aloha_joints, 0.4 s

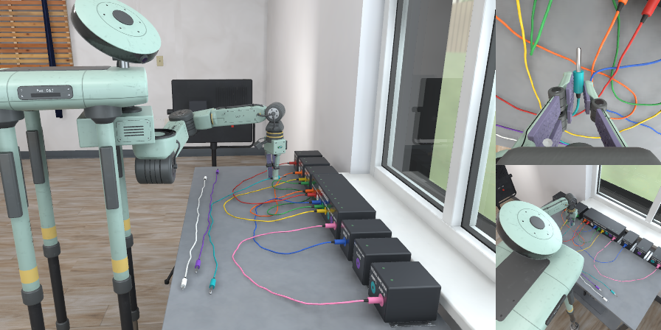R joints -76 100 80 103 -101 -98 -38, 675 199 104, 0 1 -100, 17 -98 -1, 13. Torso joints 591. Base. Camera 203 -1256 597, 23 93 -29, 97 -24 0
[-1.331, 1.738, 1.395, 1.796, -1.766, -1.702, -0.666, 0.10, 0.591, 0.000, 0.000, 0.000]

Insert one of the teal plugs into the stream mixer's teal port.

[-1.183, 1.747, 1.397, 1.904, -1.796, -1.675, -0.779, 0.00, 0.591, 0.000, 0.000, 0.000]
